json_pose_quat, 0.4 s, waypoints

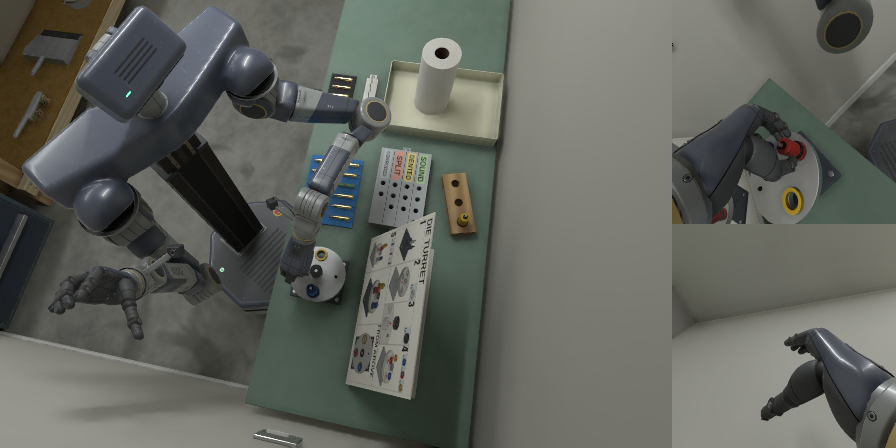R 350 -303 617, 82 -26 50, -52 -1 85, 96, tips 15 -12 123, 21 106 124, 4 106 125, -13 107 122, -28 104 102. L 370 -14 110, 0 1 -100, -26 97 1, 31, tips 15 -24 124, 23 -69 125, 6 -70 125, -10 -41 62, -22 -40 55. Base. Camera 700 -117 1271, -26 21 -94, 75 66 -6
{"right": {"position": [0.350, -0.303, 0.617], "rotation": [0.654, 0.424, 0.261, 0.570], "gripper": 0.096, "thumb": [0.015, -0.012, 0.123], "index": [0.021, 0.106, 0.124], "middle": [0.004, 0.106, 0.125], "ring": [-0.013, 0.107, 0.122], "little": [-0.028, 0.104, 0.102]}, "left": {"position": [0.370, -0.014, 0.110], "rotation": [0.000, -0.132, 0.991, 0.003], "gripper": 0.031, "thumb": [0.015, -0.024, 0.124], "index": [0.023, -0.069, 0.125], "middle": [0.006, -0.070, 0.125], "ring": [-0.010, -0.041, 0.062], "little": [-0.022, -0.040, 0.055]}, "base": [0.000, 0.000, 0.000]}

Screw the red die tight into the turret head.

{"right": {"rotation": [0.653, 0.424, 0.261, 0.570]}, "left": {"position": [0.371, -0.015, 0.111], "rotation": [-0.001, -0.503, 0.864, 0.003], "index": [0.024, -0.070, 0.125], "ring": [-0.010, -0.041, 0.065], "little": [-0.021, -0.038, 0.059]}}
